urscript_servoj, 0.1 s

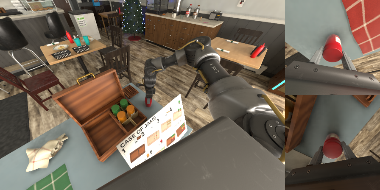R joints 95 33 -121 96 -61 1 -91, 530 -283 80, 0 0 -100, 89 -46 0, 56. L joints 96 87 -125 63 -56 5 -48, 318 819 80, 9 18 -98, -88 47 1, 57. Torso joints 777. Base. Head -26 49. Camera 121 -33 670, 59 -29 -75, -43 -90 0
servoj([1.6582, 0.5816, -2.1115, 1.6718, -1.0722, 0.0250, -1.5823]) # right
rq_move(124) # right
servoj([1.6800, 1.5151, -2.1740, 1.0968, -0.9777, 0.0852, -0.8314]) # left
rq_move(124) # left
set_torso([0.777])
set_base([0.000, 0.000, 0.0000])
set_head([-0.4486, 0.8494])

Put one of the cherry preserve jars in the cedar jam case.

servoj([1.6644, 0.5795, -2.1226, 1.6743, -1.0630, 0.0280, -1.5785]) # right
rq_move(146) # right
servoj([1.6833, 1.5168, -2.1718, 1.0976, -0.9820, 0.0828, -0.8338]) # left
rq_move(146) # left
set_torso([0.780])
set_base([0.000, 0.000, 0.0001])
